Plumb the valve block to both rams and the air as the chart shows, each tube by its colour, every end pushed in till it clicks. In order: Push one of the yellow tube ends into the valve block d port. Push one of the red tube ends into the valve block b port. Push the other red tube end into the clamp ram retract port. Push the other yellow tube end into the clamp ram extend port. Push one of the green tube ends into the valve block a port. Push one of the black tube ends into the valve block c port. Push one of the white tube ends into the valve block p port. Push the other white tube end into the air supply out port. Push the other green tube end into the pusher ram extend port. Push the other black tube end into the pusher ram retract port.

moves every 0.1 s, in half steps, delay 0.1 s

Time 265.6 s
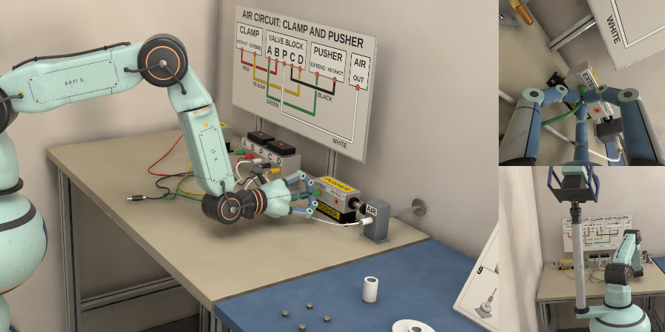C520 R543656635585506553549451428008t500488632i510506632m489506632e457570603

R515498510
R517498510
hold
R509498507
R504498502
R498498498
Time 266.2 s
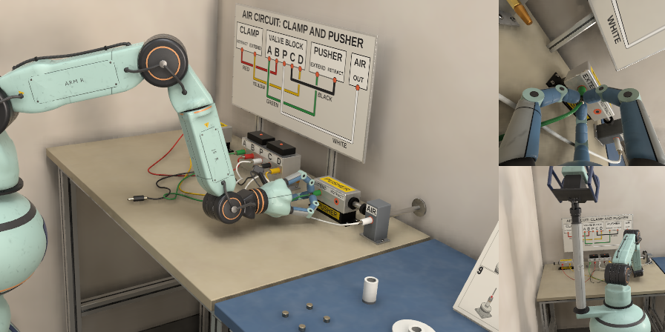C520 R543656636585507553549451428008t500488632i510505632m489506632e457571603

R494498495m525487476
R494500497t500518486i477487478m524487477
R494500497t500519485i476487476m525487476
Rt500520484i475486475m526486474
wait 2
R498500498t500514488i481489482m520489481
R500500500t500502496i495497493m506497493
Rt500493499i506504498m496503498
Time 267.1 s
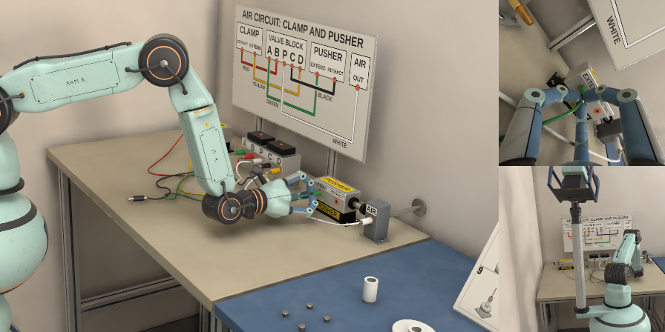C520 R542656635584506553549451428007t500488634i509505634m489506634e457570603

R498500498t500492500i508505499m494505499
R494498495t500491500i509506501m493505500
R492494495498498500500t500496500i505503501m496503501
R490486495495498506500t500500499
R489478493495500512500t500501500
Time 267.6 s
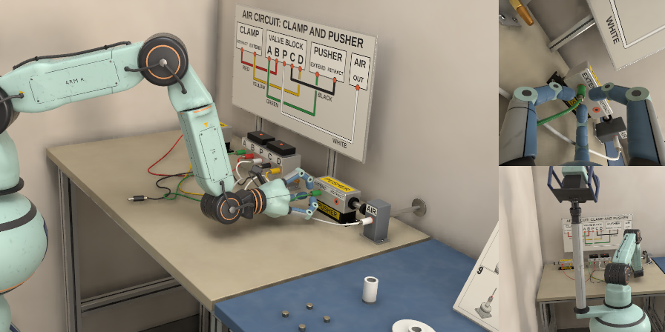C520 R542655635584507553549451428024t500479633i517510632m483510632e457569603

R485468490490500517500i499499500
R477460490488502519500t500498500i502501500m498501500
R459460492493512513500
R440466496498524504500t500498500
R429474503500534500500
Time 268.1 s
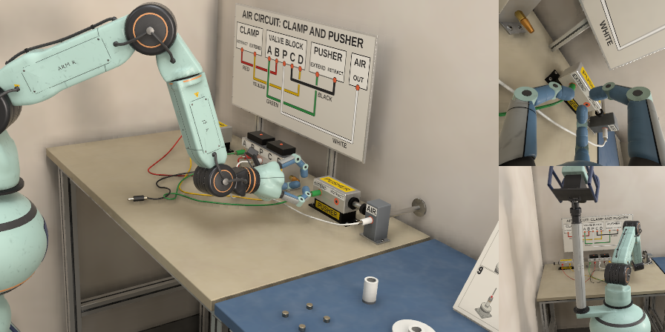C520 R536647632584521549553452430026t500479632i518511632m482511633e450552603

R425482508500538500500
R425490510500540498500
R427494510500540498500
R426496512500540500500
R428498513500540502500
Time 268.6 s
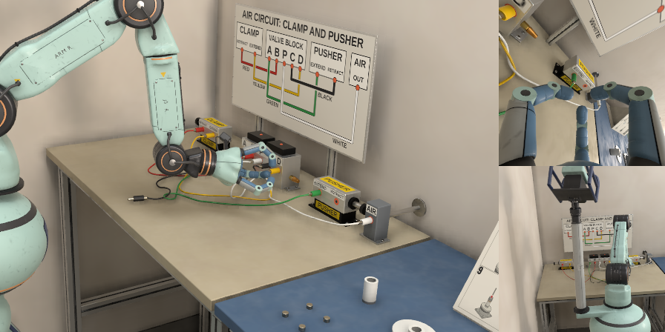C520 R516642632596521519527452417028t500478632i519511632m481511633e440543618

R428500513500542502500
R428500515500542504500
R428502515501542506500
R430502515501540506500
R430502515501540506500
